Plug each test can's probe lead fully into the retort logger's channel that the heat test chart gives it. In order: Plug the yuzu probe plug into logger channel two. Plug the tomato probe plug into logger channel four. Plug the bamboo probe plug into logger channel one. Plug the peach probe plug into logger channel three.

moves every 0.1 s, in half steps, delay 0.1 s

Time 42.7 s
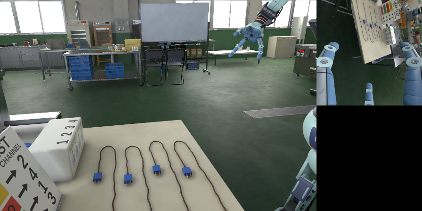C519 R594523508438561451422462550142t500418647i571541647m429541647e653439467

hold
B503500499
B511501495
B522502490
B534503485
B544503480
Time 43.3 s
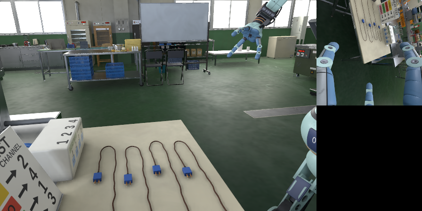C519 R591523506437561452424462552142t500418647i571541647m429541647e650439465

B552503477
B557503474
B562504472
B564504471
B566504470
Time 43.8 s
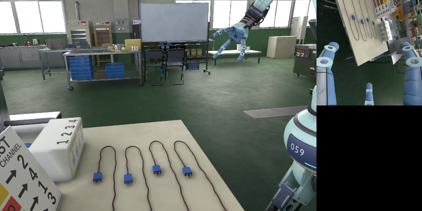C519 R570523500433561458429462559142t500418647i571541647m429541647e627439454

B565503470
B562503472
B556503475
B549503478
B540503481
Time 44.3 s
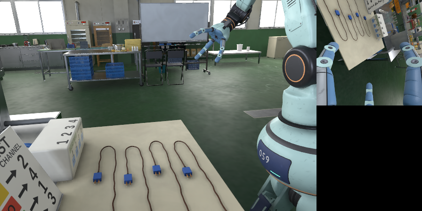C519 R546523495429561466435462566142t500418647i571541647m429541647e597439443

B530503486
B520502491
B509501496
hold
hold
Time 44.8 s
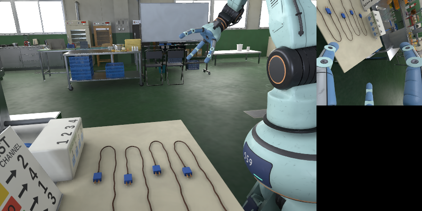C519 R538523494428561468438462569142t500418647i571541647m429541647e585439439

hold
hold
hold
hold
hold
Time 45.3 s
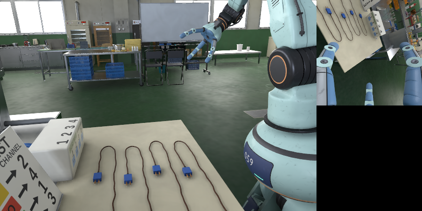C519 R538523494428561468438462569142t500418647i571541647m429541647e585439439

E498505
E490523
E481546
E476558
E480550
hold
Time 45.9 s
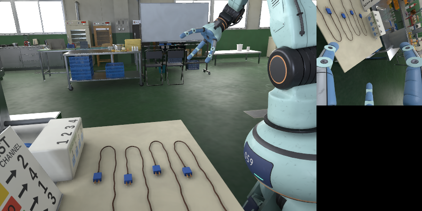C519 R538523494428561468438462569142t500418647i571541647m429541647e585439439

hold
hold
hold
hold
hold
R496502499500498500500t500501500i499500500m501500500
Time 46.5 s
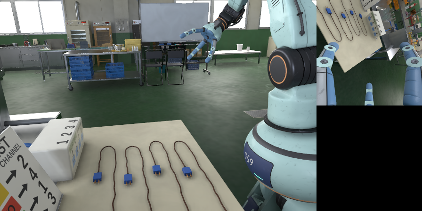C519 R538523494428561468438462569142t500418647i571541647m429541647e585439439

R481508501500492500500t500512500i490494500m510494500
R460516500501484497500
R431528498502474495500t500510499i491495499m509495499
R410534492502466495500t500507499i491495499m509495499
R401536485503464497500t500506500i490495500m510495500
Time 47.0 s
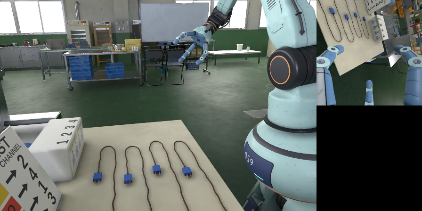C519 R527528493435563458427463558121t500431647i559534647m441534647e581442444

R400536477503464497500t500506500i490494500m510494500
R401534468501464497500t500506500i489494500m511494500
R405534462502466499500t500507500i490494500m510494500
R410536456504468499500t500508500i490494500m510494500
R411536449504468499500t500508500i490494500m510494500
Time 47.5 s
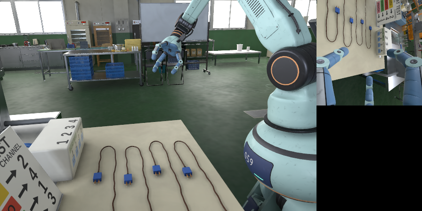C519 R501538485455566440411465528091t500441646i544526647m456526647e564452454

R415538444502470499500t500509500i490494500m510494500
R420540440503470501500t500509500i490494500m510494500
R425542436503472501500t500511500i490494500m510494500
R428544431503472501500t500512500i494497500m506497500
R433548427503472501500t500512500i496497500m504497500
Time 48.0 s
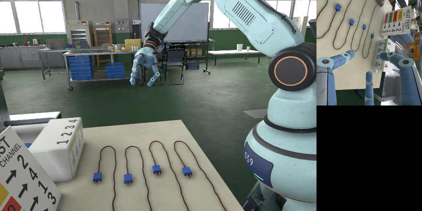C519 R479549469475568432406466500058t500456647i529517647m471517647e547463454

R438550425503474501500t500512500i497498500m503498500
R445550424503474501500t500503500i494497499m506497499
R448552423503476501500t500511496i482490493m518490493
R452556422503476501500t500504499i495497499m505497499
R459558421503476501500t500513496i489493495m511493495
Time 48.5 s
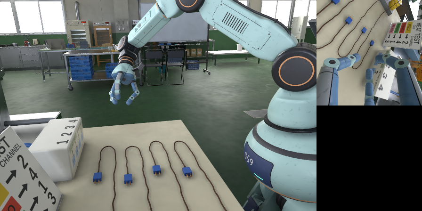C519 R463563447493570429409466476030t500472645i517510644m483510644e531475448

R462560418503478501500t500498502i509505503m491505503
R466562419501478502500i509505503m491505503
R472564419501478502500
R477566419501480502500
R480558428501482502500
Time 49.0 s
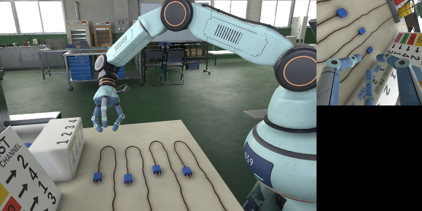C519 R454580425508571430417466456040t500471646i524514646m476514646e518489439

R485550442501486502500
R491540457501490502500
R495528470501494502500
R496514484501496502500
hold
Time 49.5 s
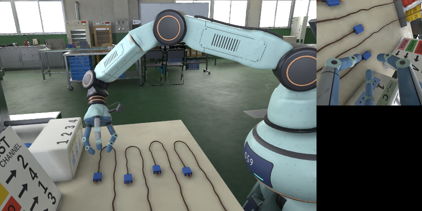C519 R451591412515572432423465447042t500471646i525514646m475514646e512499432

hold
hold
R498516484500504500500t500502499i497499499m503499499
R497532469500506500500t500506498i491495497m509495497
R496538465500506500500t500502500i496498499m504498499
R497540467502506499500t500506498i492495497m508495497
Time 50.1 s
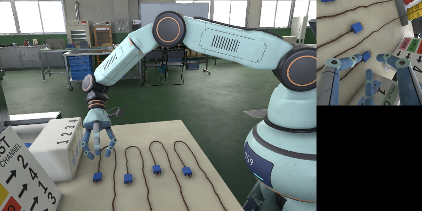C519 R451595409514572432422465448036t500473645i522513646m478513646e511500430

R500544470500506500500t500498502i504502502m496502502
R501542474t500497501i503502502m497502502
R500532483t500500501i500500501m500500501
R499520492t500504501i498499501m502499501
R499510496t500504499i496498499m504498499
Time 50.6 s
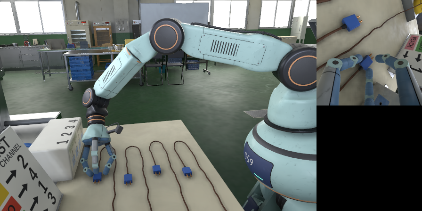C519 R451605402511572431420465451034t500474646i521512646m479512646e509506427

R499506498t500508497i490494495m510494495
R499506498t500511495i485491492m516490491
Rt500509496i488493494m513490493
Rt500509496m511488493
Rt500510496i496498498m510486493
